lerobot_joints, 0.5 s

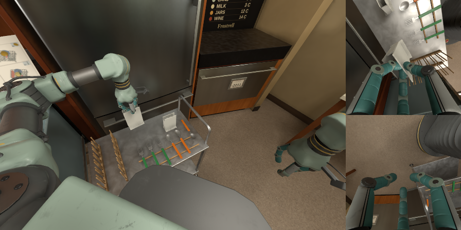R joints 80 61 -83 124 -131 111 116, 402 -289 441, 0 0 -100, -1 100 0, 34, tips 0 -25 146, 22 12 146, -21 12 147. L joints 73 64 -72 106 122 -116 133, 455 377 443, 0 0 -100, -58 -81 0, 2, tips 0 8 146, 8 -6 144, -7 -5 145. Torso joints 358. Base. Head 20 48. Camera 100 27 915, 63 23 -74, 34 -94 0
{"right_j1.pos": 79.7, "right_j2.pos": 61.1, "right_j3.pos": -82.5, "right_j4.pos": 123.6, "right_j5.pos": -131.3, "right_j6.pos": 111.0, "right_j7.pos": 115.8, "right_grip.pos": 24, "right_thumb_x.pos": 0.0, "right_thumb_y.pos": -25.2, "right_thumb_z.pos": 146.4, "right_index_x.pos": 21.6, "right_index_y.pos": 12.4, "right_index_z.pos": 146.4, "right_middle_x.pos": -21.3, "right_middle_y.pos": 12.1, "right_middle_z.pos": 146.9, "left_j1.pos": 73.3, "left_j2.pos": 64.1, "left_j3.pos": -72.2, "left_j4.pos": 105.9, "left_j5.pos": 122.1, "left_j6.pos": -115.8, "left_j7.pos": 133.3, "left_grip.pos": 1, "left_thumb_x.pos": 0.0, "left_thumb_y.pos": 7.9, "left_thumb_z.pos": 146.1, "left_index_x.pos": 8.4, "left_index_y.pos": -5.6, "left_index_z.pos": 144.1, "left_middle_x.pos": -7.2, "left_middle_y.pos": -5.4, "left_middle_z.pos": 144.5, "t1.pos": 357.7, "forward.pos": 0.0, "left.pos": 0.0, "turn_left.pos": 0.0, "pan.pos": 20.0, "tilt.pos": 47.9}

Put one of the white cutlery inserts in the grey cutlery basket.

{"right_j1.pos": 79.7, "right_j2.pos": 61.0, "right_j3.pos": -82.6, "right_j4.pos": 123.4, "right_j5.pos": -131.3, "right_j6.pos": 111.0, "right_j7.pos": 115.7, "right_grip.pos": 24, "right_thumb_x.pos": 0.0, "right_thumb_y.pos": -25.1, "right_thumb_z.pos": 146.5, "right_index_x.pos": 21.7, "right_index_y.pos": 12.7, "right_index_z.pos": 147.0, "right_middle_x.pos": -21.7, "right_middle_y.pos": 12.2, "right_middle_z.pos": 147.0, "left_j1.pos": 78.0, "left_j2.pos": 84.5, "left_j3.pos": -71.4, "left_j4.pos": 115.0, "left_j5.pos": 132.0, "left_j6.pos": -118.2, "left_j7.pos": 139.6, "left_grip.pos": 0, "left_thumb_x.pos": 0.0, "left_thumb_y.pos": -7.0, "left_thumb_z.pos": 137.2, "left_index_x.pos": 7.2, "left_index_y.pos": 4.3, "left_index_z.pos": 140.5, "left_middle_x.pos": -4.1, "left_middle_y.pos": 6.4, "left_middle_z.pos": 139.5, "t1.pos": 357.7, "forward.pos": -0.1, "left.pos": 0.1, "turn_left.pos": 0.0, "pan.pos": 20.0, "tilt.pos": 47.9}
